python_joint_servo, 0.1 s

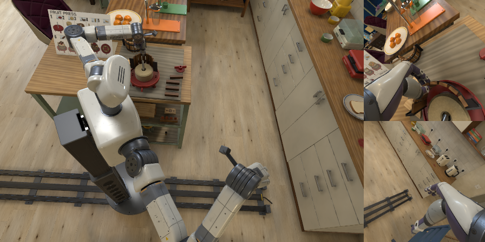R joints -45 86 94 114 94 -101 20, 375 -459 1286, 0 0 -100, 100 0 0, 96, tips 15 -12 123, 21 106 124, 4 106 125, -13 107 122, -28 104 102. L joints 78 99 -80 112 67 -83 85, 397 556 1034, -5 -22 -97, -35 -91 22, 3, tips 15 -36 124, 24 -54 126, 5 -55 125, -10 -43 55, -22 -42 51. Torso joints 750. Base. Camera 20 -504 2023, 31 42 -86, 87 -48 8
right.servo_j([-0.786, 1.507, 1.638, 1.986, 1.647, -1.762, 0.358])
right.gripper.move(0.096)
right.move_thumb(0.015, -0.012, 0.123)
right.move_index(0.021, 0.106, 0.124)
right.move_middle(0.004, 0.106, 0.125)
right.move_ring(-0.013, 0.107, 0.122)
right.move_little(-0.028, 0.104, 0.102)
left.servo_j([1.354, 1.720, -1.390, 1.955, 1.169, -1.454, 1.485])
left.gripper.move(0.003)
left.move_thumb(0.015, -0.036, 0.124)
left.move_index(0.024, -0.054, 0.126)
left.move_middle(0.005, -0.055, 0.125)
left.move_ring(-0.010, -0.043, 0.055)
left.move_little(-0.022, -0.042, 0.051)
torso.move(0.750)
base.move(0.000, 0.000, 0.000)

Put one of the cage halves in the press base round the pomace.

right.servo_j([-0.787, 1.501, 1.636, 1.991, 1.646, -1.758, 0.356])
left.servo_j([1.443, 1.723, -1.482, 1.975, 1.153, -1.466, 1.511])
left.gripper.move(0.000)
left.move_thumb(0.018, -0.059, 0.115)
left.move_index(0.021, -0.042, 0.121)
left.move_middle(0.005, -0.046, 0.120)
left.move_ring(-0.011, -0.042, 0.056)
left.move_little(-0.022, -0.042, 0.050)
torso.move(0.752)
